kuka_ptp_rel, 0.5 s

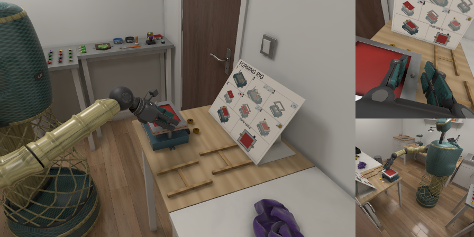R joints 63 47 115 113 50 55 33, 827 -80 120, 65 45 -62, 56 -83 -2, 44. Torso joints 640. Base. Camera 1048 -917 706, -18 81 -55, 98 22 0

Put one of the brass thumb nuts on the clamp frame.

PTP_REL {A1 4.24, A2 -2.06, A3 -1.29, A4 -1.20, A5 3.13, A6 3.59, A7 -2.74}
